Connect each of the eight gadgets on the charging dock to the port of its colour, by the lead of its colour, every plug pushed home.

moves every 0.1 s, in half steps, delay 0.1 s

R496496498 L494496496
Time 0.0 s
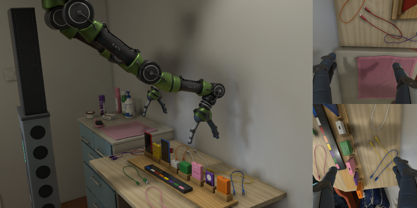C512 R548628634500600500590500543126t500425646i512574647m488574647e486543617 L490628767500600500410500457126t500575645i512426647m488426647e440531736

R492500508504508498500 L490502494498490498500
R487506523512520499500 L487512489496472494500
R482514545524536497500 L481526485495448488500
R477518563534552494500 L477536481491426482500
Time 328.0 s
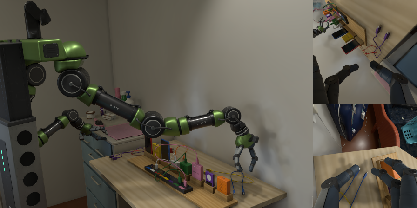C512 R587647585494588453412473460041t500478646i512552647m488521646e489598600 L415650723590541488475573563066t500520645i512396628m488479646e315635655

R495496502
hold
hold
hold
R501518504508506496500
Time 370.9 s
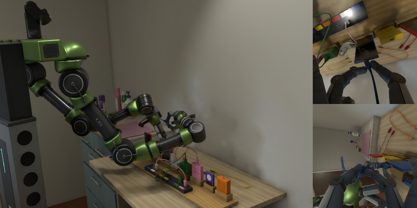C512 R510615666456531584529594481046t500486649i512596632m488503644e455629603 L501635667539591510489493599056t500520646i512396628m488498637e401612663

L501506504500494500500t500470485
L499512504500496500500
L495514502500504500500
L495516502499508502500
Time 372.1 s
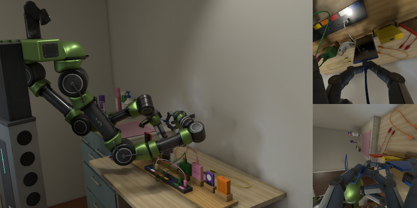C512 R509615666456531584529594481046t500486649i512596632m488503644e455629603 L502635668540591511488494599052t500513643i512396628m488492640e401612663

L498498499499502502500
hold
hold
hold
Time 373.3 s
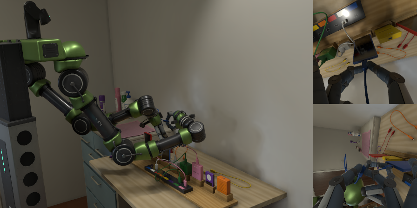C512 R509615666456531584529594481046t500486649i512596632m488503644e455629603 L502636668538591515488489599052t500513644i512396628m488492640e402610662

Lt500497505
L495512502t500491502
L497506503t500484497
L497500503499500502500t500478491
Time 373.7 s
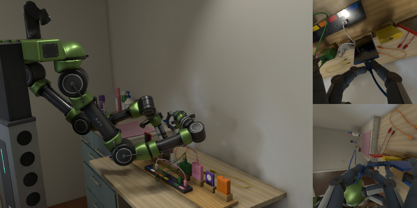C512 R509615666456531584529594481046t500486649i512596632m488503644e455629603 L502636668537592514489489599055t500519651i512396628m488498638e402610662

L497500503t500480491
Lt500483491
L497500501t500485491
Lt500484491
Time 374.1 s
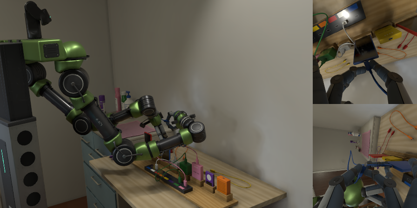C512 R510615666456531584529594481046t500486649i512596632m488503644e455629603 L502636668537592514489489599055t500519649i512396628m488497638e402610662

L497498503t500481490
Lt500476488
hold
hold
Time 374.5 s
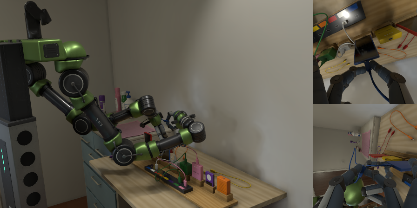C512 R510615666456531584529594481046t500486649i512596632m488503644e455629603 L502636668537592514489489599055t500518646i512396628m488496638e402610662

hold
hold
L499506497505496504500
L501512496509496505500
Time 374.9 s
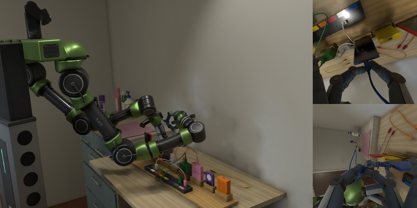C512 R510615666456531584529594481046t500486649i512596632m488503644e455629603 L502636668536592515489489599054t500517646i512396628m488496638e402610662

L499514497509502505500
L496514501505508504500
L495516502501504503500
L497516501501498503500
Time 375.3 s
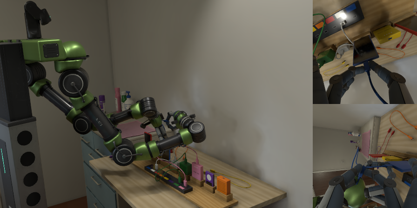C512 R510615666456531584529594481046t500486649i512596632m488503644e455629603 L502637668535592518491485598054t500516645i512396628m488495639e403609661

hold
L496516501
L496516501499500502500t500495501
L496514501t500492501
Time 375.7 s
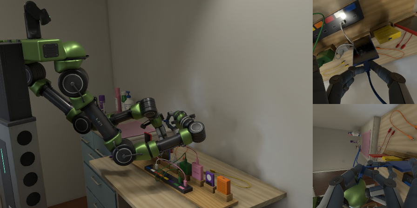C512 R510615666456531584529594481046t500486649i512596632m488503644e455629603 L502637668535592519489484598054t500516645i512396628m488495639e403609661

L496504501t500488500
L495496502t500483498
Lt500478494
L497498501t500475490
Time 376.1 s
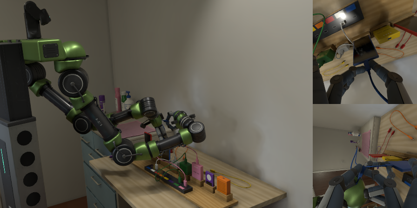C512 R510615666456531584529594481046t500486649i512596632m488503644e455629604 L502636668534592519489484598054t500516649i512396628m488495640e403609661

Lt500474486
L496500499t500478488
Lt500481489
Lt500482489
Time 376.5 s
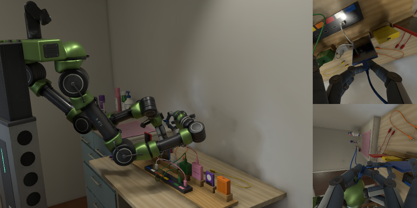C512 R510615666456531584529594481046t500486649i512596632m488503644e455629603 L502636668534592518489484598053t500514647i512396628m488493640e403609661

hold
hold
hold
Lt500505500m500510495
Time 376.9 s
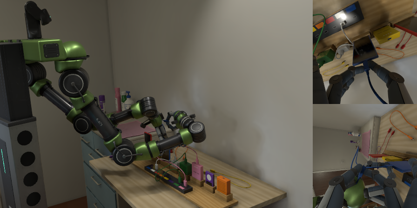C512 R510615666456531584529594481046t500486649i512596632m488503644e455629603 L502636668534592518489485598053t500515646i512396628m488494640e403609661

Lt500513500m500486502
Lt500517499m500486501
Lt500514498m500486501
Lt500500499m500485503
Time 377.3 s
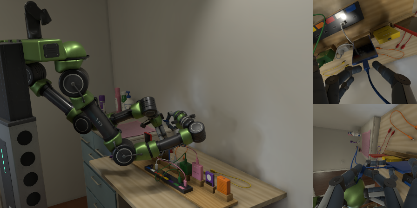C512 R510615666456531584529594481046t500486649i512596632m488503644e455629603 L502636668534592518489485598072t500529646i512396628m488484640e403609661

Lt500492500m500493505
Lt500490501m500499504
Lt500493501m500503503
Lm500503502
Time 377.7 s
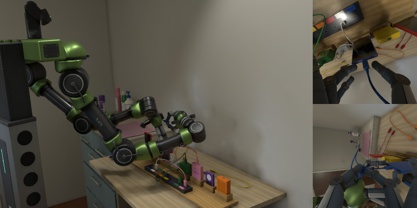C512 R510615666456531584529594481046t500486649i512596632m488503644e455629603 L502636668534592518489485598069t500523646i512396628m488477645e403609661

hold
hold
hold
hold
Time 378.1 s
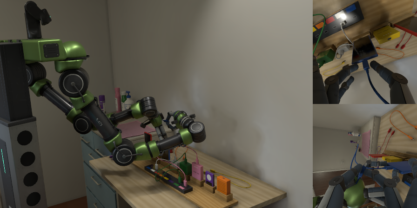C512 R510615666456531584529594481046t500486649i512596632m488503644e455629603 L502636668534592518489485598067t500521646i512396628m488478646e403609661

hold
hold
hold
hold
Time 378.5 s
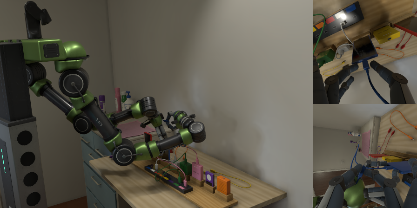C512 R510615666456531584529594481046t500486649i512596632m488503644e455629603 L502636668534592518489485598067t500521646i512396628m488478646e403609661

hold
hold
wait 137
R503490499499504502500 L484476496503500497500
R512480496497508501500 L470452493507498494500
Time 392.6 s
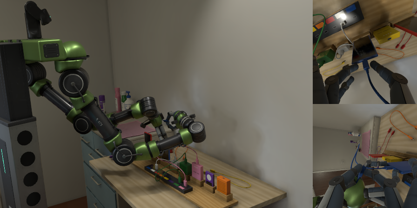C512 R510615666456531584529594481046t500486649i512596632m488503644e455629603 L502636668534592519489484598067t500521646i512396628m488478646e403609661

R525460490496518505500 L452416491513494488500
R534444483493526508500 L439394493518492481500
R530438470488534517500 L428384487520492475500
R515440459482538527500 L419390477518496475500
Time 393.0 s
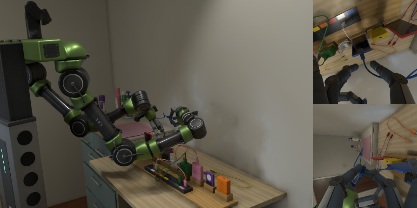C512 R515607663466533588521594473046t500486649i512596632m488503644e455629601 L493619666543586527484477596067t500521646i512396628m488478646e398613658

R483458443477540540500 L416418463508504477500
R451476431473540552500 L417452448496514482500
R421498424470538559500 L425488443485522488500
R405510421468536563500 L434514442475528493500
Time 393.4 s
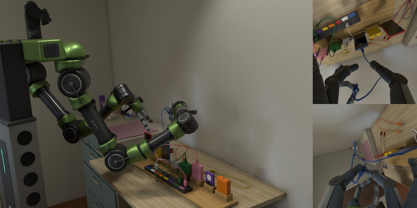C512 R510603652477540589487589457046t500486649i512596632m488503644e443635597 L480609658554580524488479597067t500521646i512396628m488478646e388620655

R403522416470536564500 L441528451468528495500
R408532413473540563500 L447530459462526493500
R425556419476546555500 L457516465462512482500
R441578434477546545500 L474504465465496472500
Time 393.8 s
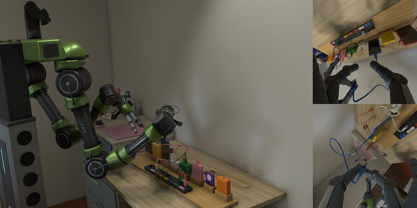C512 R497607639481546587451572451046t500486649i512596632m488503644e428639594 L472613651559580502501496600067t500521646i512396628m488478646e381626657

R459594468483534528500 L504500455479486469500
R472594500 L533506446492484469500
R484572515 L546516451501488479500
R490544516498500499500 L540520466503494486500
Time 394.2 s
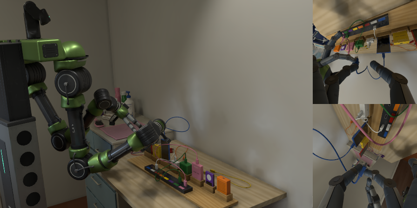C512 R490624635490551585431558457046t500486649i512596632m488503644e407641598 L475614642573568499494508599067t500521646i512396628m488478646e375629656

R495520509 L523514483
hold
L498500499
hold
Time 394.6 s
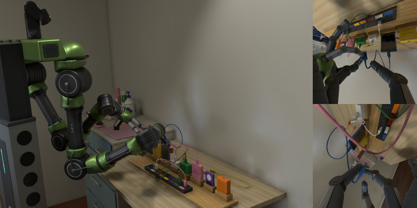C512 R490627636490551585432559456046t500486649i512596632m488503644e405640598 L478616640575566500493507600067t500521646i512396628m488478646e376628656

hold
hold
hold
L510510502506506502500
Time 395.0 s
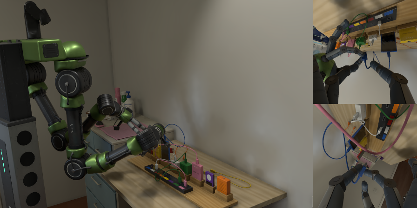C512 R490627636490551585432558456046t500486649i512596632m488503644e405640598 L478616640575566500493507600067t500521646i512396628m488478646e376628656

L521520501510510502500
L529526502515514501500
L530526500513514500500
L525524501509510499500
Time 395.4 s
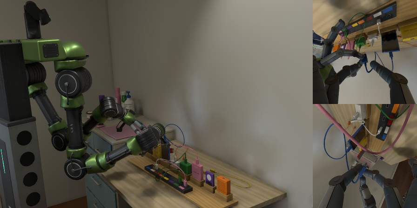C512 R490627636490551585432558456046t500486649i512596632m488503644e405640598 L483620640574567500500500600067t500521646i512396628m488478646e376628656

L521520501504506499500
L513514500
hold
hold
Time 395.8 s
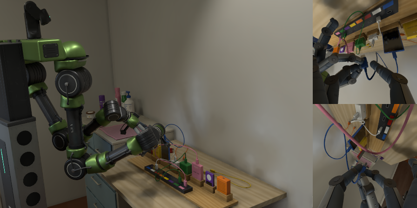C512 R490627636490551585432559456046t500486649i512596632m488503644e405640598 L486623640574567499503498600067t500521646i512396628m488478646e376628657

hold
Lt500493500m500509500
Lm500523491
Lm500523491
Lm500520490
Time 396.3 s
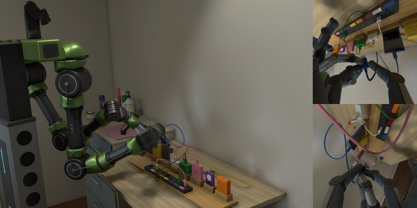C512 R490627636490551585432559456046t500486649i512596632m488503644e405640598 L486624640574567499503498600057t500516646i512396628m488490644e376628657

Lt500496498m500521488
Lt500493497m500521488
Lt500490496
Lt500486495
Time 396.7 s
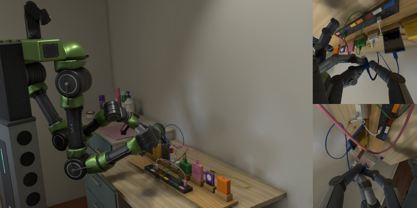C512 R490627636490551585432558456046t500486649i512596632m488503644e405640598 L486624640574567499503498600056t500518646i512396628m488492643e376628657

Lt500483494
Lt500481493
hold
hold
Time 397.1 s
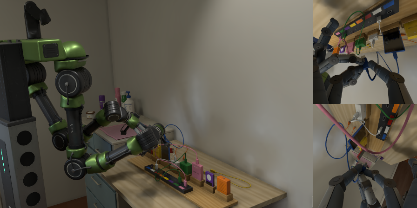C512 R490627636490551585432559456046t500486649i512596632m488503644e405640598 L486624640574567499503498600055t500515646i512396628m488491643e376628657

Rt500494499i500503499m500510502
Rt500484498i500504498m500515502
Rt500486496i500505497m500514501
Rt500486498i500504497m500516502 Lt500499499
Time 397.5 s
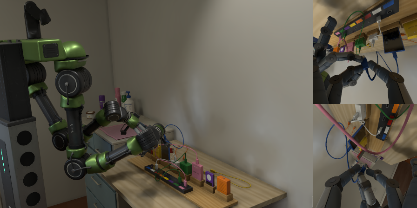C512 R490627636490551585432558456066t500475647i512601630m488514645e405640598 L486623640574567499503498600055t500515646i512396628m488490643e376628657

Rt500500499m500509502 Lt500498499
Rt500506500m500504501
Rt500508500 Lt500489497
Rt500506500 Lt500483494
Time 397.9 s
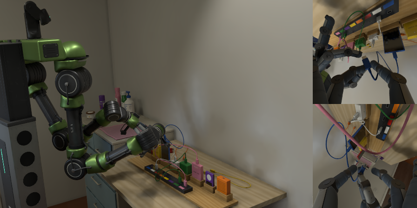C512 R490627636490552585432558456070t500475646i512603628m488522647e405640598 L486623640574567499503498600059t500521647i512396627m488495641e376628657

Lt500477492
hold
hold
Lt500495499
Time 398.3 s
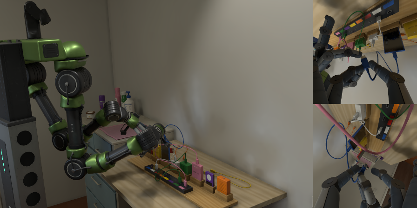C512 R490627636490552585432558456066t500479646i512603628m488521646e405640598 L486623640574567499503498600055t500516646i512396627m488491643e376628657

R496496499 L493498502499500502500t500494498
R493494489495498496500 L474496512499504508500t500492497
R487488476491494490500 L448496521500508517500t500487494
R471476457484484479500 L411508527506516536500t500482492
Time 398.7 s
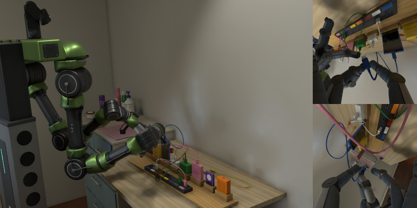C512 R489626634490554584433559454066t500479646i512603628m488521646e406640598 L483623641572570497505499600057t500519647i512396628m488494642e375629658

R452472440484476473500 L385524528515520552500t500479489
R437496415497476486500 L389540549530510558500
R430534400511482506500 L411556570543494556500
R438578407520492533500 L451584576550478544500t500498501
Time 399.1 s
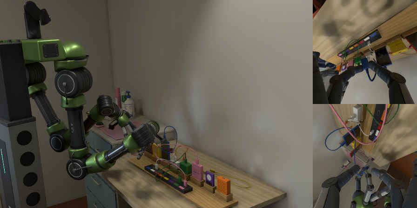C512 R480625621485557580445563445066t500479646i512603628m488521646e407641598 L465630649548588505513487598055t500515644i512396628m488491643e372631660

R451606431520500550500 L489612566547468530500t500497502
R473618464511500553500 L530624545537468509500t500495503
R491614490501496545500 L563618525525472490500t500487499
R510594508494492528500 L583598507511478474500t500480495
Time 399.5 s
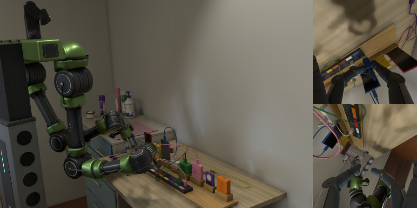C512 R474644613470544585429549450066t500479646i512603628m488521646e405640600 L467649659535588533498466594058t500522650i512396628m488496641e373630660

R520572514493490514500 L589576496503482467500t500474489
R520546514494492504500 L572554490498488470500
R516526510496494499500 L550538491496494477500
L525522494t500497496
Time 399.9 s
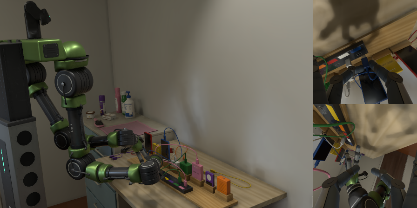C512 R478654615463544582429543444066t500479646i512603628m488521646e408641598 L481661658545581538484466593055t500516648i512396628m488492642e380627657

R501502503 Lt500496494
R497500501498500499500 L501500498499500497500t500494493
Lt500486491
R498498499 Lt500479491
